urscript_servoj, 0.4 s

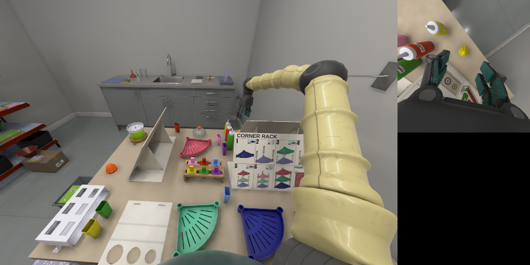R joints 127 43 14 59 141 69 -20, 846 -687 174, 1 0 -100, 13 -99 0, 68. Torso joints 611. Base. Camera 132 -34 657, 76 -30 -58, -37 -93 0
servoj([2.2241, 0.7465, 0.2439, 1.0339, 2.4601, 1.2090, -0.3407])
rq_move(100)
set_torso([0.611])
set_base([0.000, 0.000, 0.0000])

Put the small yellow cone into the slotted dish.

servoj([2.1366, 0.7588, 0.2528, 1.0463, 2.4616, 1.1150, -0.0499])
set_base([0.000, 0.000, -0.0002])
